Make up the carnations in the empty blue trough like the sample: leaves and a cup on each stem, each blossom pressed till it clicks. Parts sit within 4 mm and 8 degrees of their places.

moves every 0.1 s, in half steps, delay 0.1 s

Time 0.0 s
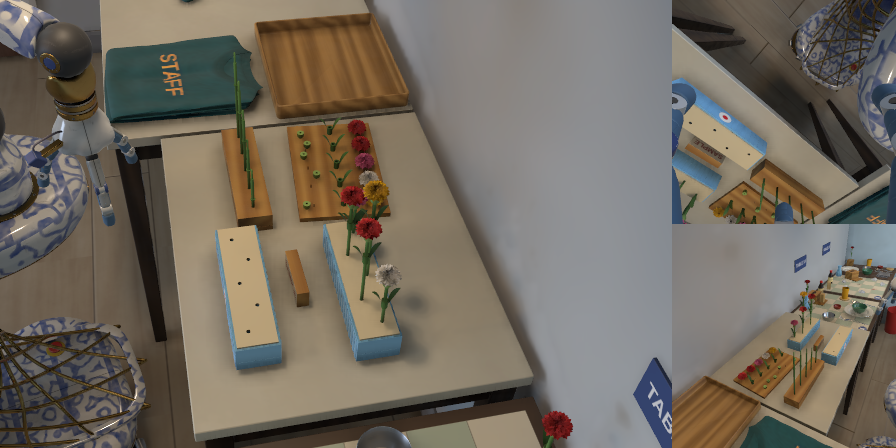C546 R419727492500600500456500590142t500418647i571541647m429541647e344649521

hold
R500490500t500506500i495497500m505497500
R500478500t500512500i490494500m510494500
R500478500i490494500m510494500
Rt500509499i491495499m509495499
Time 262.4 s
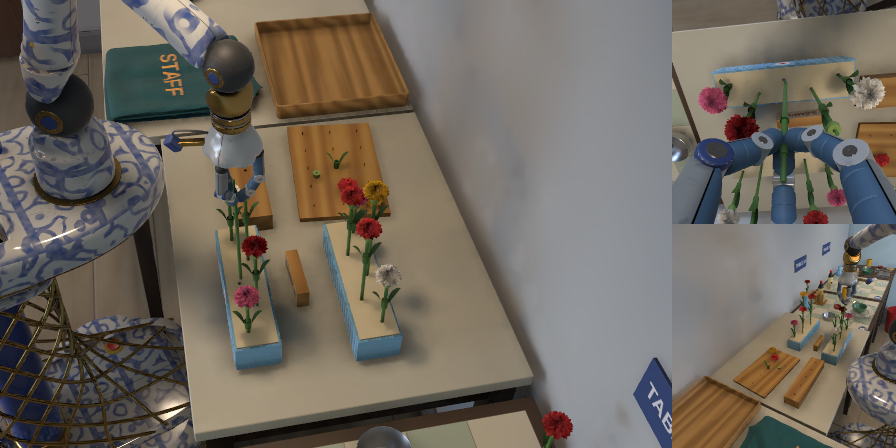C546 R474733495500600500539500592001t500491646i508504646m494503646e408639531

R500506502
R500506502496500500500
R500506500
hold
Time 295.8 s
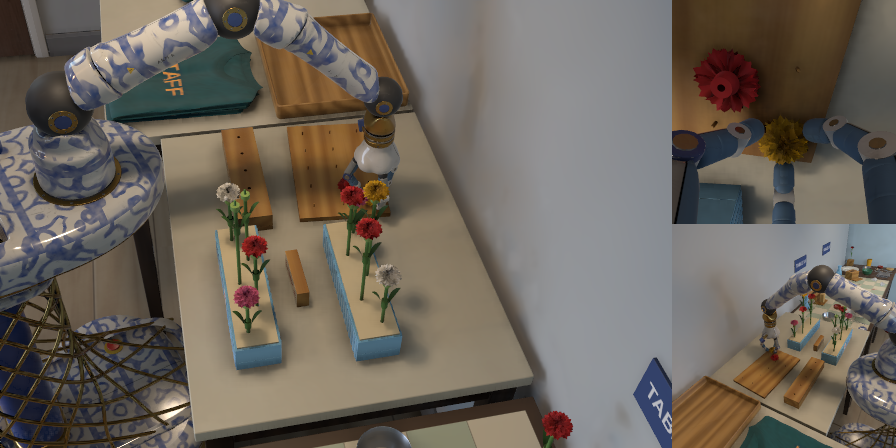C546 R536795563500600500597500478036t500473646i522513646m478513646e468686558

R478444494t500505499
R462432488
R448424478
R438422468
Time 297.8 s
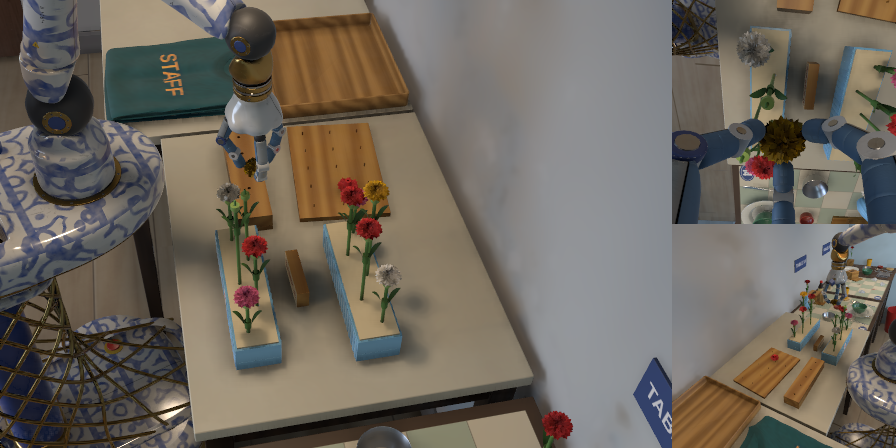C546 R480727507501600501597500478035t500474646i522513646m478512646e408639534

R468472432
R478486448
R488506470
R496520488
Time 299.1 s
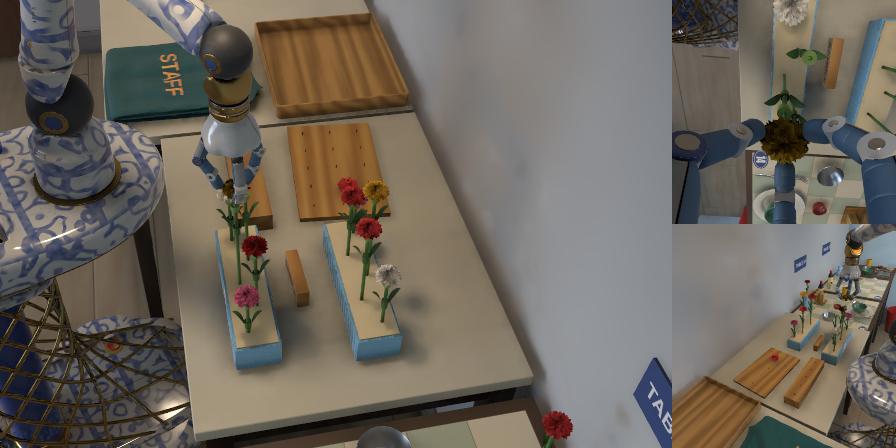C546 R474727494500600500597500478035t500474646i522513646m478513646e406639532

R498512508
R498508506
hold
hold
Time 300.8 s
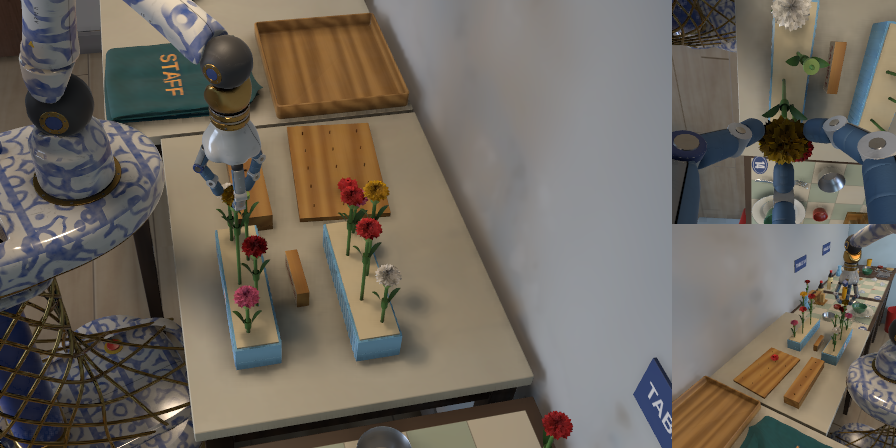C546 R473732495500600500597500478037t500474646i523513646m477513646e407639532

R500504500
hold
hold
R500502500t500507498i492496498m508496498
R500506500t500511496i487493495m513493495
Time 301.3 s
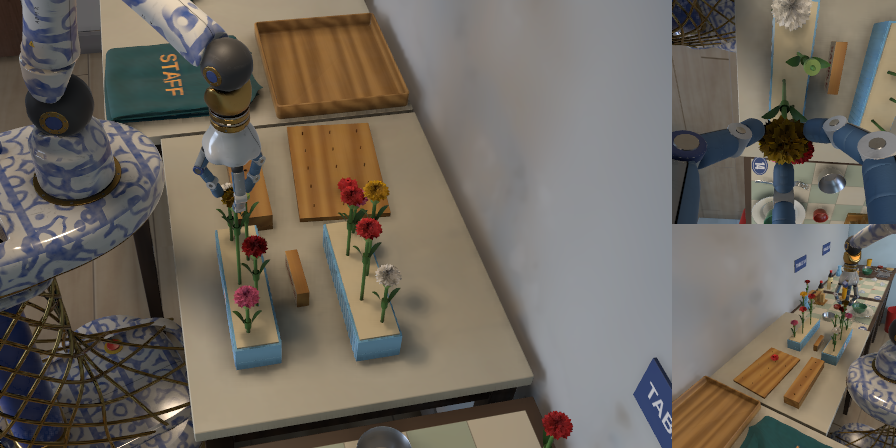C546 R473733495500600500597500478037t500474646i523513646m477513646e408639532

R500508500t500513495i485491494m515492494
R500508500
R500510500
R502512500m515491494
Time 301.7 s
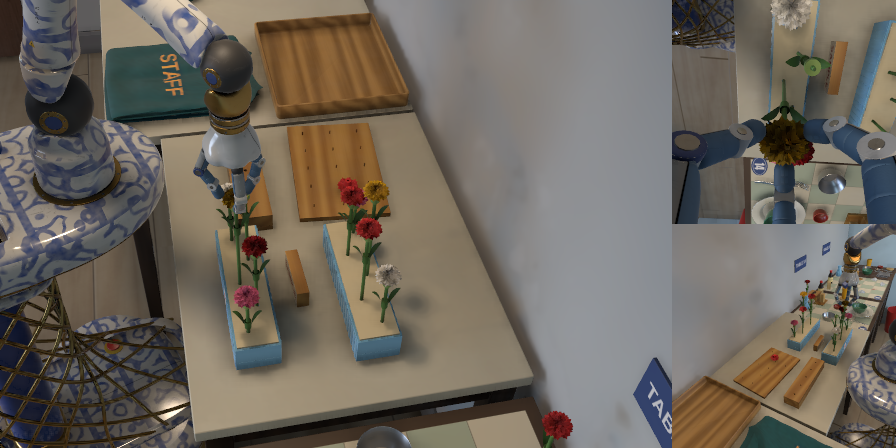C546 R473734495500600500597500478035t500475646i522513646m478513646e408639532

hold
R500510500500500500500
hold
hold
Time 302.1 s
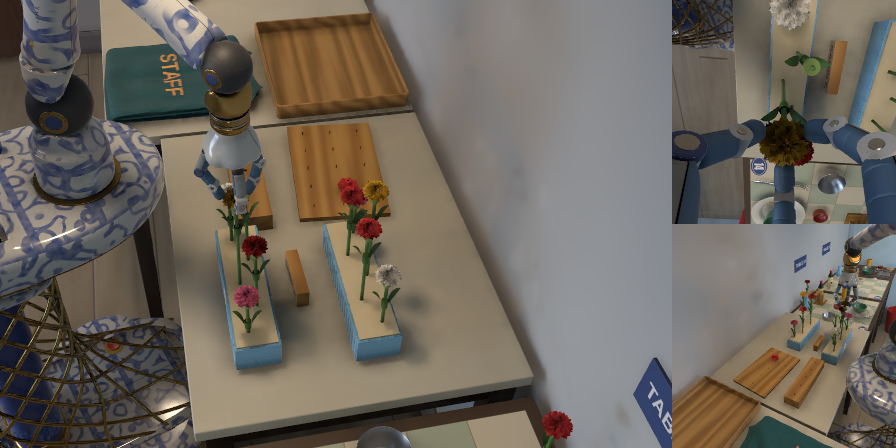C546 R473734495501600500597499477035t500475646i522513646m478513646e408639532

R500502500t500510496i488492495m512493495
R500494500t500507498i491494497m509495497
Rt500505498i493496498m507496498
Rt500504499i495497499m504497499
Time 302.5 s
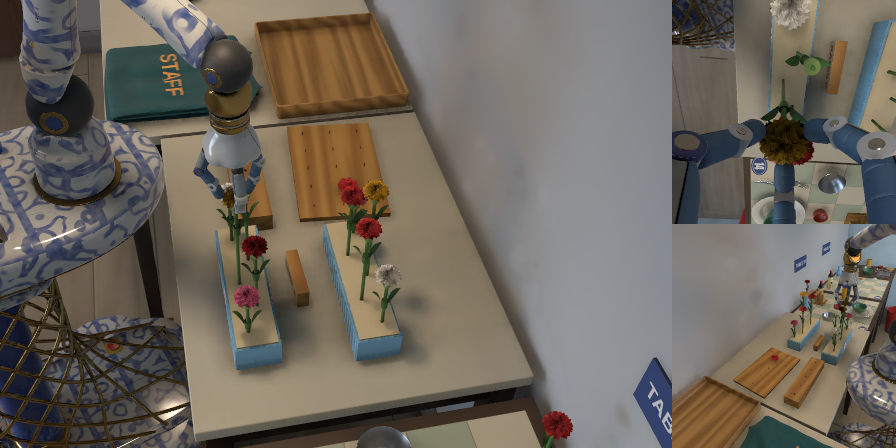C546 R474733495500600500597500478036t500474646i523513647m478513646e408639532

Rt500502499i498499499m502499499
R500498500t500500499i500500499m500500499
Rt500499500i501500500m499500500
Rt500498500i501501500m499501500
Rt500498500i502501500m498501500
Rt500496500i504502500m496502500
Rt500496500m496502500
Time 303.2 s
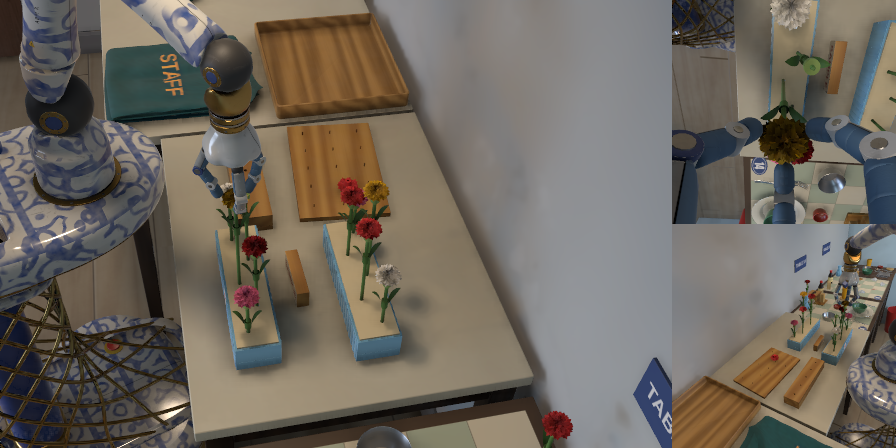C546 R473733495500600500597500478041t500472646i524515647m476514646e408639532

hold
hold
Rt500499500
Ri501500500
hold
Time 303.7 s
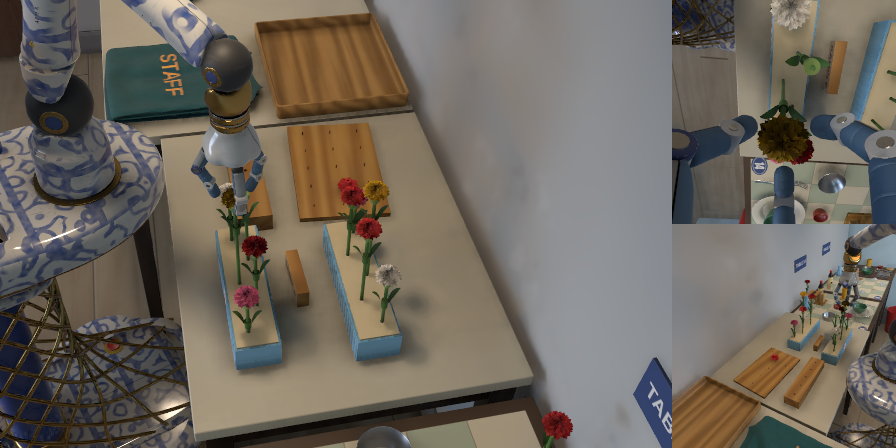C546 R473733495500600500597500478049t500467646i528516647m472516647e408639532

hold
R500484500
R500466502t500502500i497498500m502499500
R504458512500494500500t500508500i492496500m507496500
R510460526500486500500t500504500i498499499m502499500
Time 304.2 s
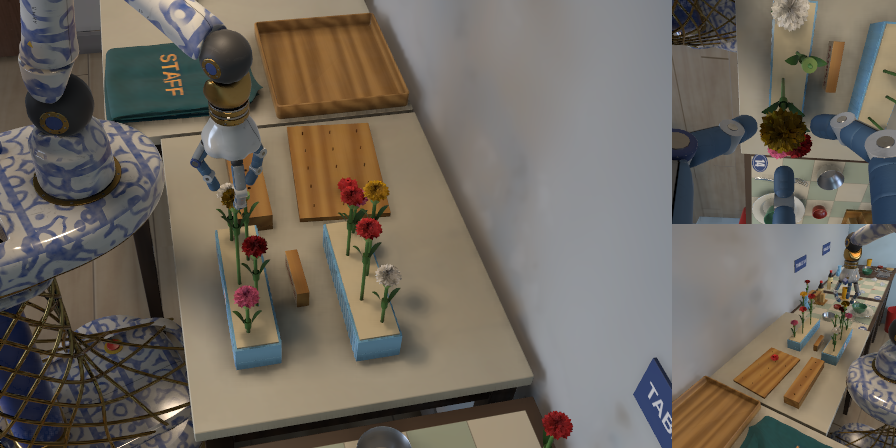C546 R474729495500600500598500478048t500468646i528516647m473516646e406639532

R516466550500478500500t500501500i498499499m502499500
R522472572500472500500t500501500i498499500m502499500
R526482580500468500500t500504500i496498500m504497500
R526490580500464502500
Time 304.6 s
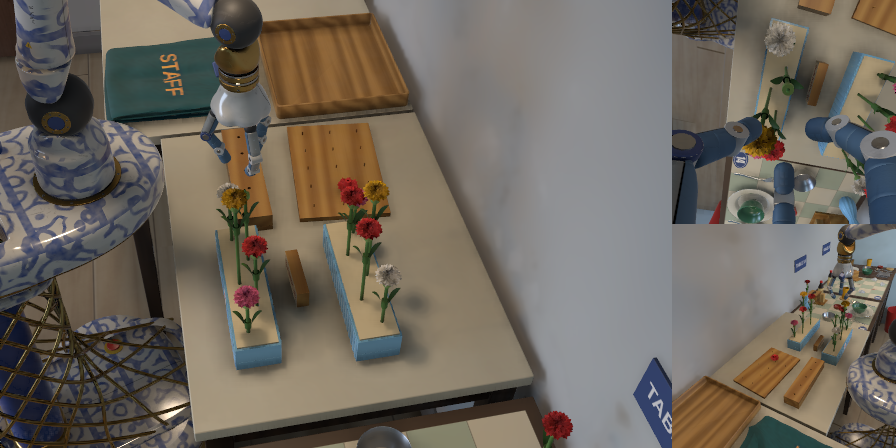C546 R477722507501600500600499495039t500472646i524514646m476514647e402639533

R526494580502464502500t500504500i496498500m504497500
R526498578502464500500t500501500i499499500m502499500
R524504576502464500500i499499500
R524506574500464500500m501500500
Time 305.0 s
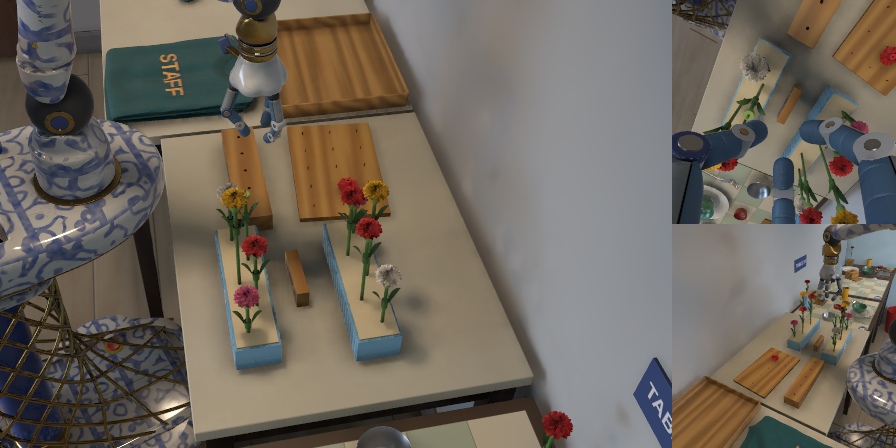C546 R483721525500600500597500522031t500476646i520512646m480511647e404639535

R524508572500464500500t500501500i499499500
R522510572502464498500
R522512570502466498500m501499500
R522514570502466500500i499500500m502499500
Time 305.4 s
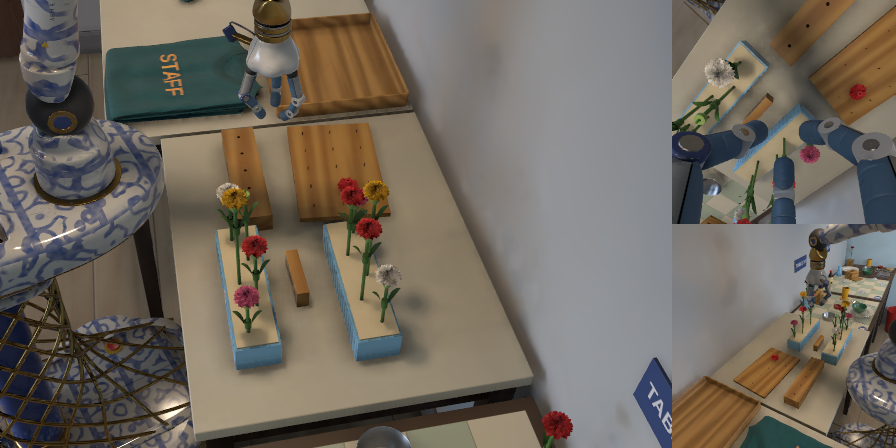C546 R487723540500600500588500548029t500477646i519511646m481511647e408639538

R524516572502464500500i499500500
R524520572500464500500t500501500
R524522572500466500500m499500500
R524526574502466500500
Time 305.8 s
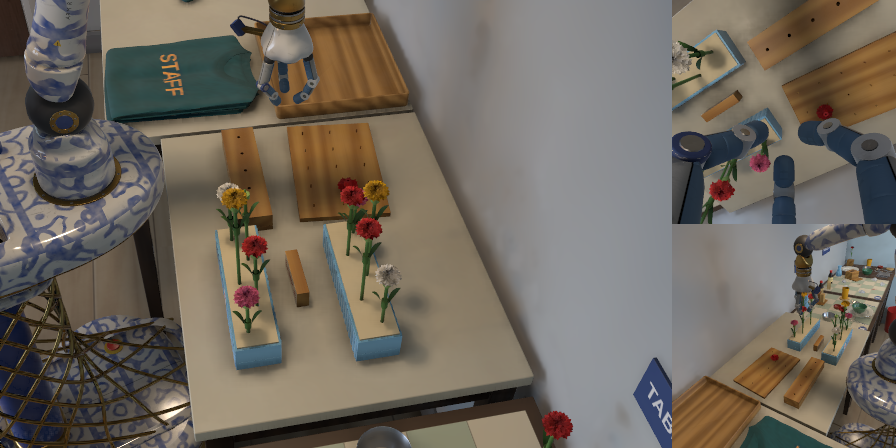C546 R493727558499600499570501571027t500478646i519511646m482510647e417641543

R526532576502464498500
R524538578500464498500
R522544572500468500500
R520548560502474500500
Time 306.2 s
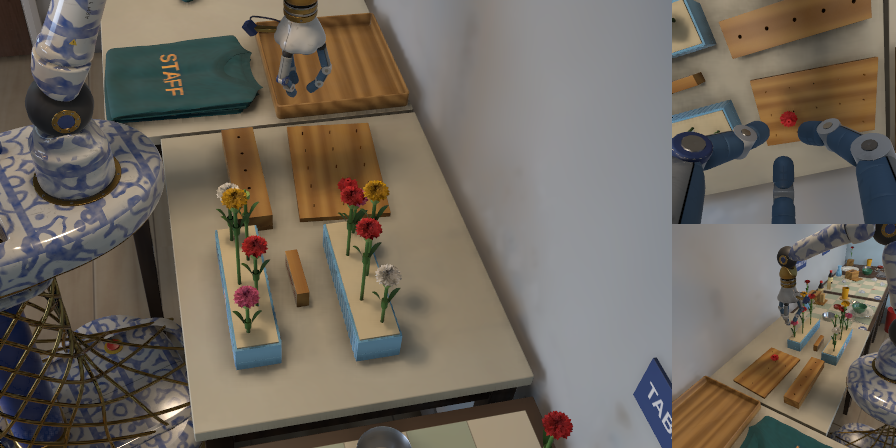C546 R498735574499600499550501587027t500478646i519511646m481510647e426645550

R514544540502484498500
R508534520
R502518508
hold
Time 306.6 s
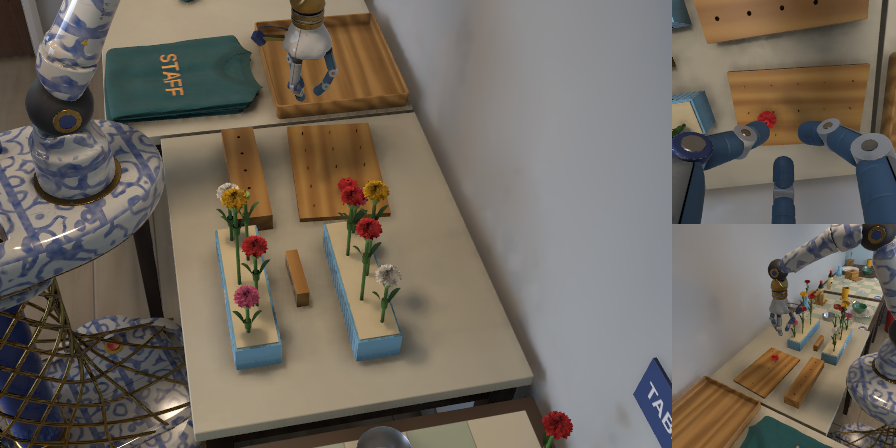C546 R500743580500600500543500590028t500478646i519511646m481510647e430648553

hold
hold
hold
R500500498
R498506496496498502500
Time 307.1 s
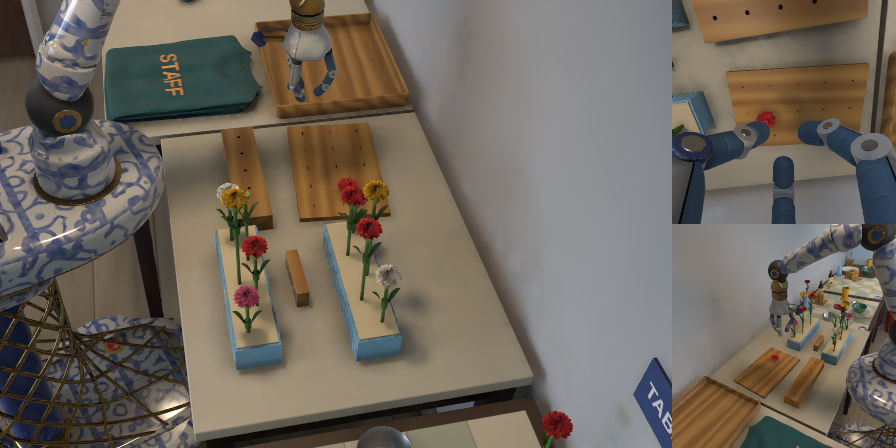C546 R500743580500600500543500590028t500478646i519511646m481510647e430648553

R498524488486492504500
R498548478472486508500
R498568468458478510500
R504580460444470508500e550548554
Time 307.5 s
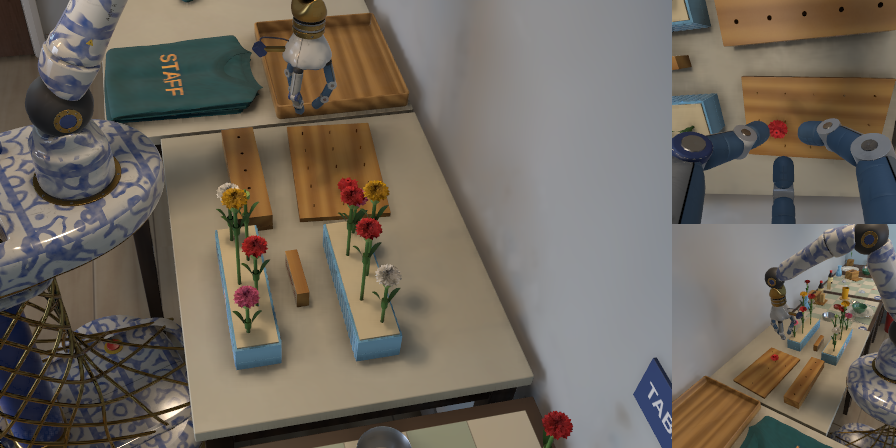C546 R499752575496598481534519592027t500478646i518511646m481510647e436652558

R512584456434462506500e556562564
R522584458428454504500e556574574
R534578468426448500500e548586582
R544570484428444496500e538594584
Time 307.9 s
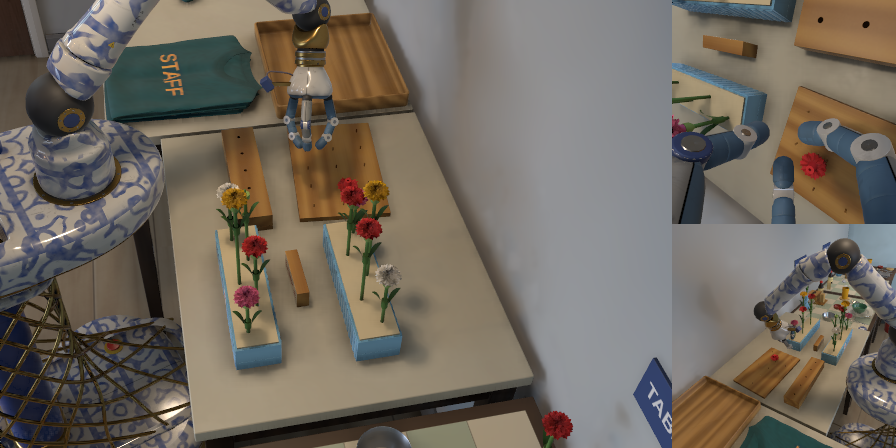C546 R504770565507577436504564577027t500478646i518511646m481510647e447667573

R550564504432440490500e528600580
R550560526440438488500e516598574
R544556542452440488500e506590566
R534548548462446490500e500576552
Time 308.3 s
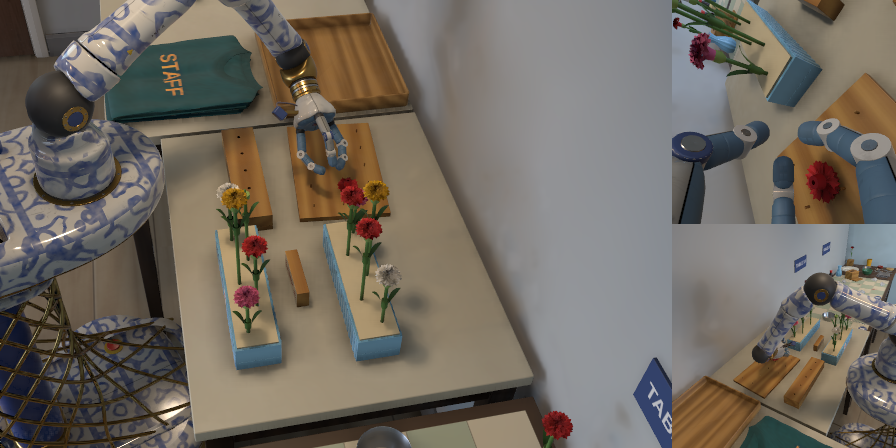C546 R514780567539546420485589544027t500478646i518511646m481510647e452683585

R522540544472456492500e496560538
R514528534482470494500e494542526
R506516520492484496500e496522514
hold
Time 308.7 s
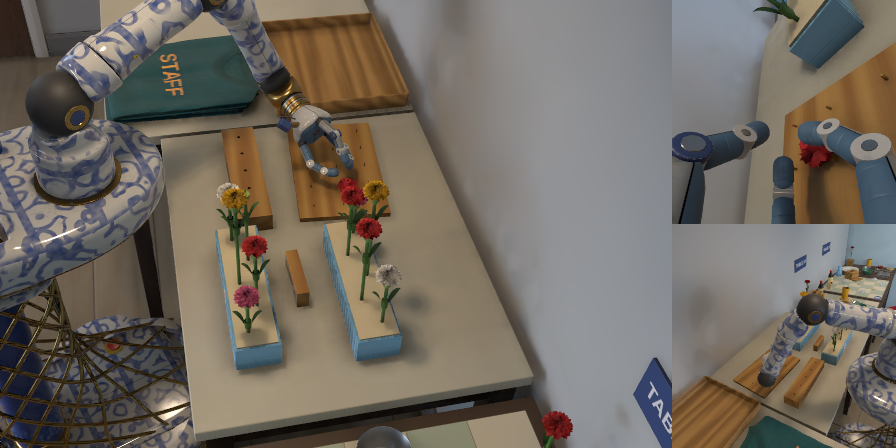C546 R519788576561530427480595522027t500478646i518511646m481510647e452697594

hold
hold
R504504494
R506508490502498500500
R508510488
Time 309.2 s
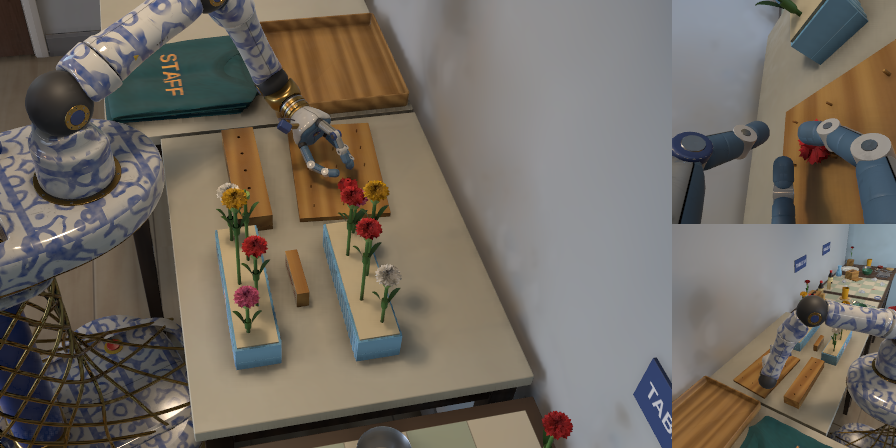C546 R520789575563529428481596522027t500478646i518511646m481510647e452698594

R508512488
R508512488
R506510490
R504506492
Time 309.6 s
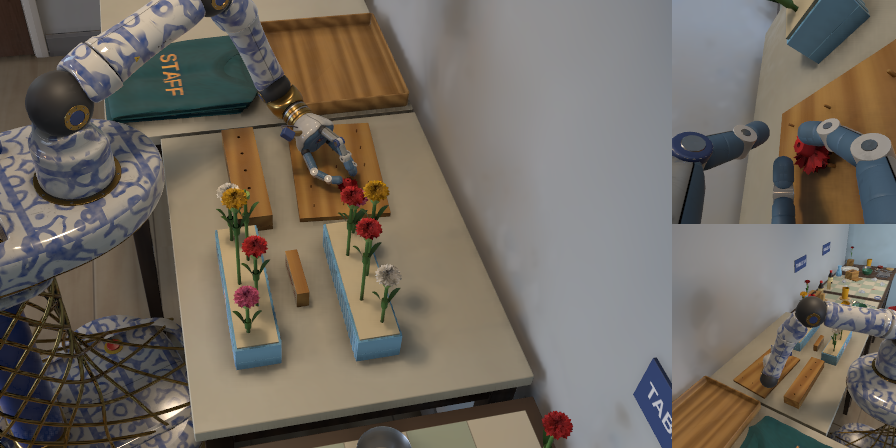C546 R521791573563530428481595522027t500478646i518511646m481510647e453700594

R502504496
hold
hold
hold
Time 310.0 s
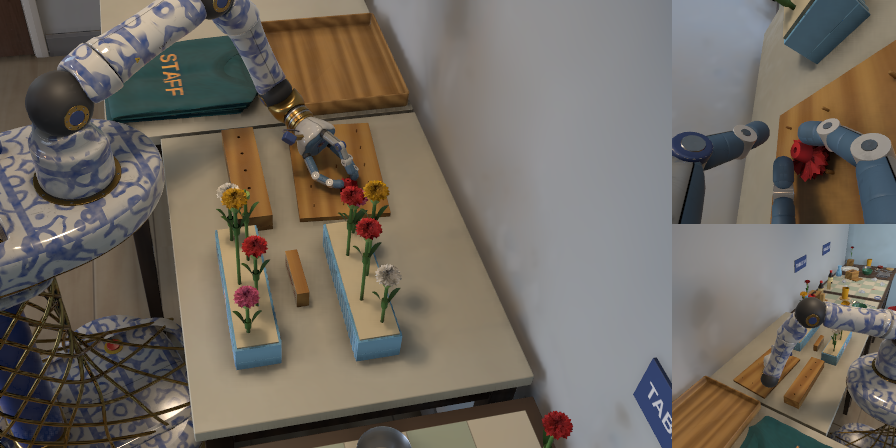C546 R522792572563530428481595523027t500478646i518511646m481510647e453700593

R500500500
R500502500
R500504500
R500506500
Rt500501500i499499500m502499500
R500504500t500504499i495497498m506497498
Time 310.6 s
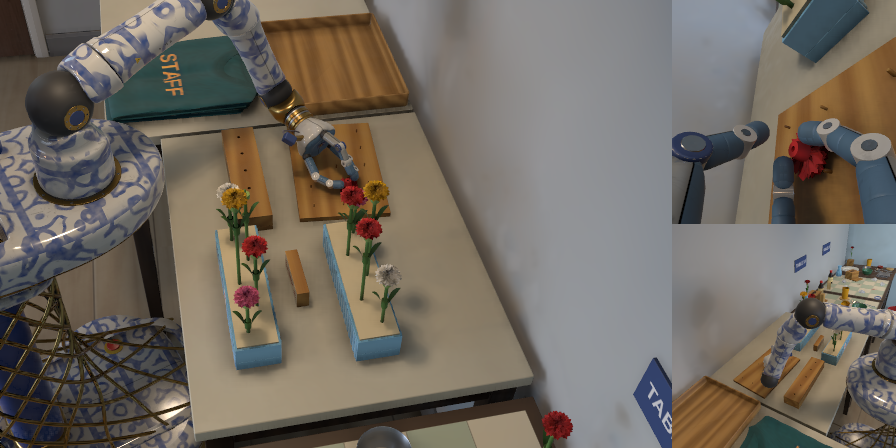C546 R522793572563530428481595523027t500478646i518511646m481510647e454701594

Rt500501500i499499500m502500500
R500502500t500503499i495497498m505498498
Rt500499501i502501501m498501501
hold
